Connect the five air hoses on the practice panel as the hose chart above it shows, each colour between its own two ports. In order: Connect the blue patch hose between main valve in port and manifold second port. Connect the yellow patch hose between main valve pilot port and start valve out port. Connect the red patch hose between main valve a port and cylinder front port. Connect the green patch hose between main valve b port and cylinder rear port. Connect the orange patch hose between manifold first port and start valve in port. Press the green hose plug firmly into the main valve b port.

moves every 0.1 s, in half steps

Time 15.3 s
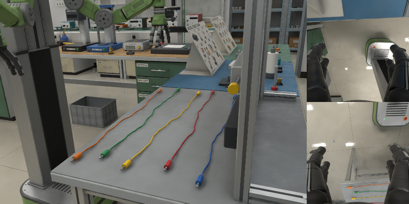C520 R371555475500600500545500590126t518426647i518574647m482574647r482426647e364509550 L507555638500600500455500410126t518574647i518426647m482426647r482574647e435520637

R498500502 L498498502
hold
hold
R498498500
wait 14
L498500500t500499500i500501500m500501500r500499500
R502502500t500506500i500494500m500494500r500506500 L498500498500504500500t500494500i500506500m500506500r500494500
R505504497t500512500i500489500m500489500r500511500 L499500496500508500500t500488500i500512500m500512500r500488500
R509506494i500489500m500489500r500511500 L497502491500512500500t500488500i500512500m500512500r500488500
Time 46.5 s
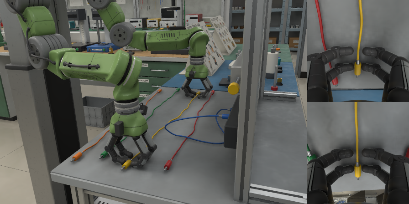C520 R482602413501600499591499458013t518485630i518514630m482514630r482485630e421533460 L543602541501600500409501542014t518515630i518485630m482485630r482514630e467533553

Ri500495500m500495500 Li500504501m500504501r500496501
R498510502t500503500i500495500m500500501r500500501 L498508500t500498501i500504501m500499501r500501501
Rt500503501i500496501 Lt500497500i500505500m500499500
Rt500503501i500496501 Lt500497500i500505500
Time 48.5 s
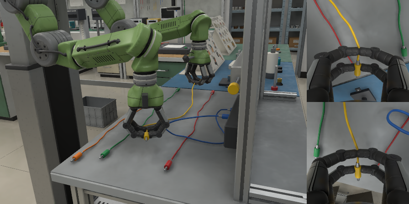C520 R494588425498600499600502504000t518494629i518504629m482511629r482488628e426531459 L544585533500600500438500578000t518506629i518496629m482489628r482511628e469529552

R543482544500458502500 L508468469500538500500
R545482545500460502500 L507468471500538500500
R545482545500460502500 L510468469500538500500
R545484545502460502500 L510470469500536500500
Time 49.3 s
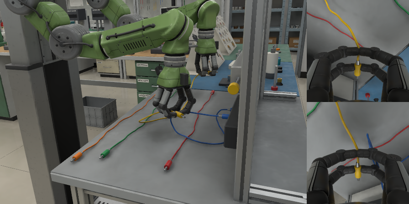C520 R513581442495600496581506558000t518494629i518504629m482511629r482488628e440526460 L549573521501600501486500599000t518506629i518496629m482489628r482511628e477524547

R548484539500458502500 L519474471500538500500
R550486536500458500500 L527478472500536500500
R557488525498460500500 L538486472500536500500
R563494513498460500500e532490502 L545492474498538500500e546464480
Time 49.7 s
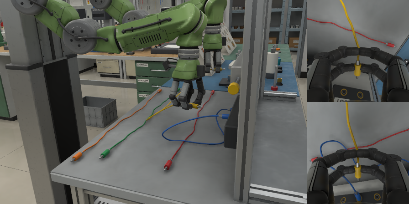C520 R522579449496600494563507577000t518494629i518504629m482511629r482488628e450523461 L554569515500600501509499600000t518506629i518496629m482489628r482511628e484520543

R566500494500464500500 L553500477498534500500
R567506480500470502500 L554504481500530500500
R557506476498476500500 L546506484500524500500
R542506479498482498500 L532504490498516498500
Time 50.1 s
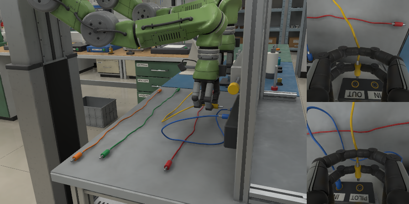C520 R538580447496600492541509591000t518494629i518504629m482511629r482488628e463518460 L566570510499600501534500594000t518506629i518496629m482489628r482511628e494514539

R521502487 L513500494498508498500
L500498500
hold
hold
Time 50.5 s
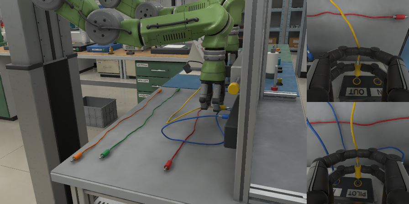C520 R540580445497600492538509592000t518494629i518504629m482511629r482488628e465517459 L567570510500600500538500593000t518506629i518496629m482489628r482511628e496514539

hold
hold
hold
L498498500
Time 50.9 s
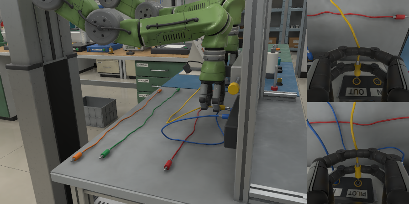C520 R541580445497600492538509592000t518494629i518504629m482511629r482488628e465517459 L568570510500600500538500593000t518506629i518496629m482489628r482511628e496514539

hold
hold
hold
hold
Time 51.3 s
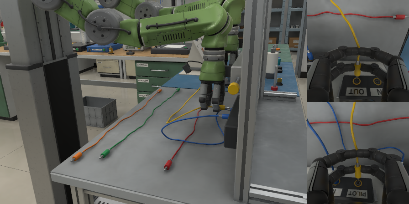C520 R540580445497600492538509592000t518494629i518504629m482511629r482488628e465517459 L568570510500600500538500593000t518506629i518496629m482489628r482511628e496514539

hold
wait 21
R500498498 L500498498
R502500498 L500500498
R503500496 L503500496
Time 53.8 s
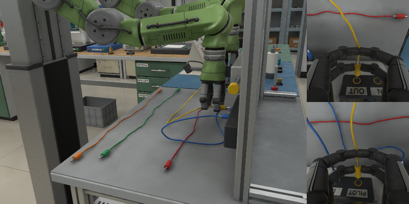C520 R541580445497600492538509592000t518494629i518504629m482511629r482488628e466517459 L568570509500600500537500593000t518506629i518496628m482489628r482511628e496513538

R503502496502502502500 L503500496502498502500
R503500496 L503498496
R505500497 L502500498
R505500497 L503500496
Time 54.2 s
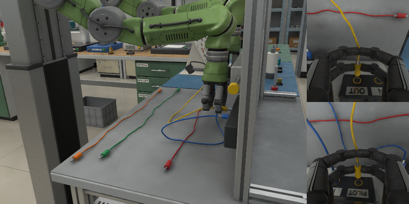C520 R542581444496600492539509592000t518494629i518504629m482511629r482488628e467516458 L569571509499600501537500593000t518506629i518496628m482489628r482511628e498513538

R507498497 L505498497
R507496497 L507496495t500483487
R509498496 L509498497
R511498494 L511498496
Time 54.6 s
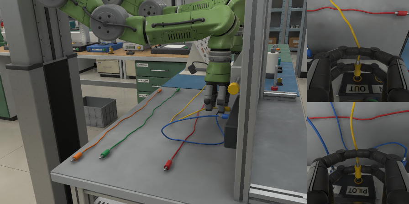C520 R544581443496600492539509592000t518494629i518504629m482511629r482488628e469514458 L571571508499600501537500593000t518506629i518496629m482489628r482511628e500512537

R514496492 L513496494
R516496491 L518496493
R523496488 L522496492
R523498488 L522498492
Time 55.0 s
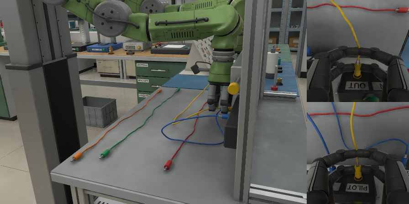C520 R546581442496600493539509592000t518494629i518504629m482511629r482488628e473512457 L573571507499600501536500593000t518506629i518496629m482489628r482511628e503510536

R523496486498500498500 L522496492
R525494486 L524496490
R521496487 L524496492
R519492487m500472480 L518494493
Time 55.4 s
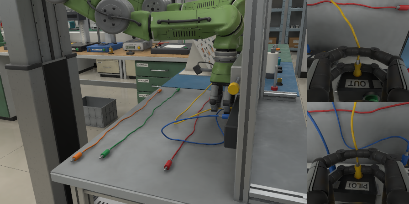C520 R547581442496600492539509592000t518494629i518504629m482511629r482489628e475510456 L574571507499600500536500593000t518506629i518496629m482489628r482511628e505509535

R518492489 L517492495
R509494494 L509494497
R500498500 L500498500
R496500501500500498500 L496500501m500527481
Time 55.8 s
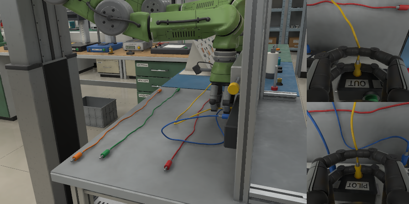C520 R547581442497600492539509592000t518494629i518504629m482511629r482488629e473512457 L574571507499600500537500593000t518506629i518496629m482489629r482511628e503510535

R494500501t501517487 L494500501
R494500501
hold
hold
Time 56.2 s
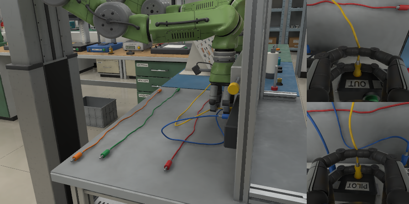C520 R547581442498600492539508592000t519494629i518504629m482511629r482488629e472513457 L574571507499600501537500593000t518506629i518496629m482489628r482512628e502510536

Rt499517488
Lm500526481
R496500501t499512491i500480485m500477485r500522486 Lt500488491i500520485m500521486r500478486
R498498500t500500498i500496495m500491495r500508496 L498498500500500498500t500500498i500504496m500508496r500492496
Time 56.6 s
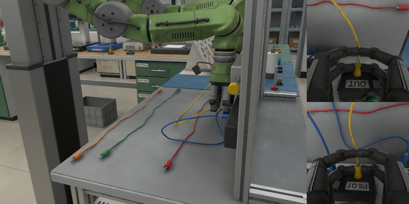C520 R547581442497600492539508592000t518493629i518504629m482511629r482488629e472513457 L574571507499600501537500593000t518506629i518496629m482489629r482512628e502510536

R498498500500500498500t500490502i500512501m500505501r500496501 Lt500511502i500488501m500495501r500505501
Rt500488503i500516502m500508502r500493502 Lt500513503i500484502m500492502r500507502
Rt500488502i500518502m500509501r500492502 L498500500t501513502i500483502m500492502r500508502
Rt500494501i500510502 Lt501506501i500491502
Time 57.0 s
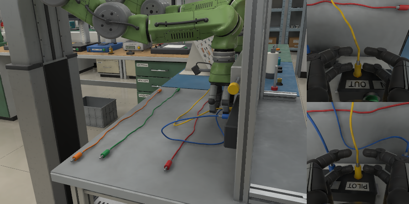C520 R547581442498600492539508592022t518481631i518519630m482519631r482481631e471513457 L574571507500600501537499593023t518520631i518481630m482482631r482519630e502511536

Rt500499499i500503500m500502500r500498500 Lt500501499i500498500m500498500r500502500
Ri500499500 Li500501500
R489488504500502500500 L489488504500498500500m500501500r500499500
R478476510500504500500m500499500r500501500 L478476508500494500500t500499500
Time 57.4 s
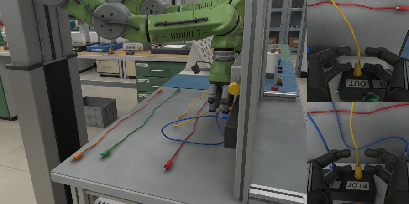C520 R546579442498600492540508591023t518481630i518520631m482520631r482480630e471513457 L573570507500600501536499593023t518520630i518481631m482481631r482520630e501511536

R462466519500512500500i500499500 L461466513500486500500
R446462527500518500500 L444462516500478500500
R431468532502528500500 L433468520500470500500
R425478531502534500500 L431480522500464500500
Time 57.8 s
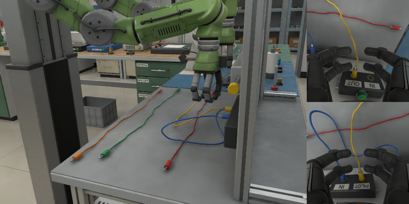C520 R537573447498600493550507586022t518481630i518519631m482519631r482481631e461518460 L564563510501600500523500597022t518519630i518481631m482481631r482519631e493513539

R430490518502538500500 L439492523500462502500
R441498501502540500500 L451500526500460502500
R454504484504542501500 L466508530502458502500
R463510469502540500500 L480514533502460502500
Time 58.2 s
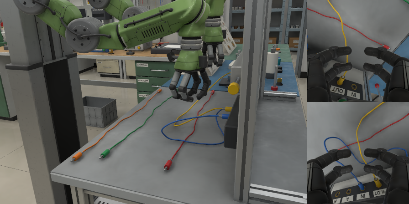C520 R524572448497600496575505566022t518481630i518519631m482519631r482481631e451523460 L553563516500600500491500600022t518519630i518481631m482481631r482519631e483517544

R471512458502540500500 L492518535500460502500
R472512450502540500500 L499520536500460500500
R475512449502540500500 L503522539500460500500
R475512447500538498500 L507524540500460500500
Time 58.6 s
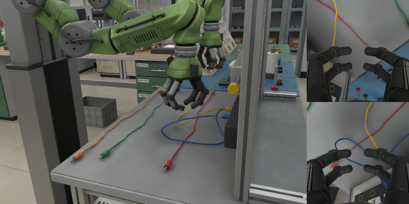C520 R519575439496600498589504546022t518481630i518519631m482519631r482481631e447525457 L553567523500600500467500594022t518519630i518481631m482481631r482519631e481521546

R475512447500538498500 L509524540500460500500
R475514447500540498500 L509524540500460500500
R477512445500540498500 L511524541500460498500
R477514447500540498500 L511526539500462498500
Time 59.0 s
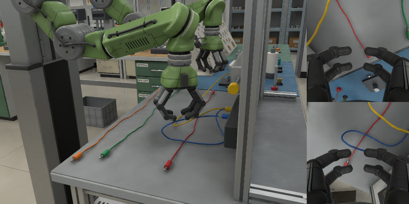C520 R514578427497600500599503516022t518481630i518519631m482519631r482481631e444526454 L556573532500600500439500579022t518519630i518481631m482481631r482519631e482523549

R477512445498538498500 L511526541500462500500
R475512445498538498500 L511524541500460500500
R475512445500538498500 L511524541502460498500
R475514445500540498500 L511524541500460498500
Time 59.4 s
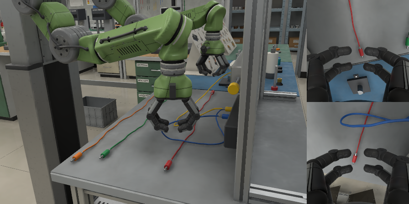C520 R510581417499600500600501492022t518481630i518519631m482519631r482481631e442528451 L559578539500600500421500562022t518519630i518481631m482481631r482519631e483525551

R477512447498538498500 L511522541500462498500
R478510451498534498500 L510520536500466500500
R482506462498526498500 L507516530500474500500
R487506473500520500500 L504512521500480498500
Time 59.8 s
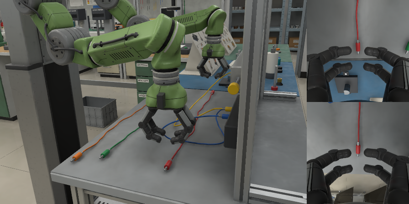C520 R506583407500600500595500469022t518481630i518519631m482519631r482481631e441528448 L561582546500600500409500541022t518519630i518481631m482481631r482519631e484526553

R493502484 L502506513500488498500
R495500493498504500500 L501500504
R498498500
hold
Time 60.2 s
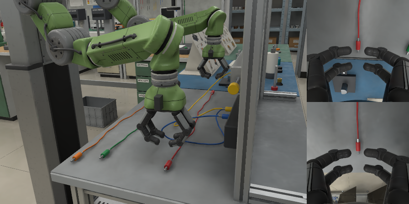C520 R505584405500600500593500464022t518481630i518519631m482519631r482481631e441528448 L562583548501600500407501536022t518519630i518481631m482481631r482519631e484526553

hold
hold
R501514508 L495514495
R503530515 L492530486
R508552526502500500500 L490552478
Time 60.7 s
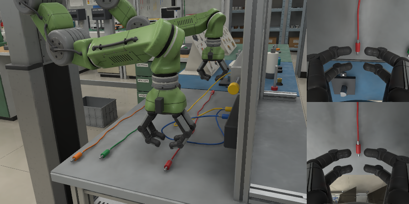C520 R506587406500600500593500464022t518481630i518519631m482519631r482481631e441529448 L561587547500600500407500536022t518519630i518481631m482481631r482519631e484527553

R511562528 L491562474500500500500
R508564524 L489564480
R504552513 L494552489500500500500
R499540506 L494540497
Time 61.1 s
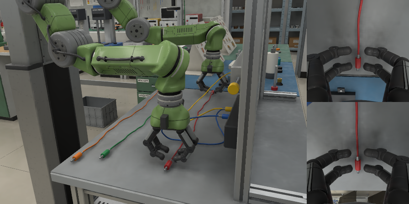C520 R508597410499600500593501464022t518481630i518519631m482519631r482481631e442530449 L560597543500600500407500536022t518519630i518481631m482481631r482519631e483529552

R497530504 L498528500
R498516502 L498516500
L498506502
hold
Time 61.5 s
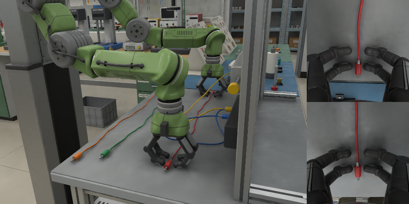C520 R508602411500600500593500464021t518481630i518519630m482519630r482482630e442530449 L560602542500600500407500536022t518519630i518481630m482482630r482519630e484529552

Rt500500501
Rt500502501i500498501m500498501r500502501 Lt500498501i500502501m500502501r500498501
Rt500504501i500496501m500496501r500504501 Lt500496501i500504501m500504501r500495501
R498508502t500504500i500495500 L498508502m500505500
Rt500504500i500495500m500495500r500505500 Lt500496500i500505500m500505500r500495500
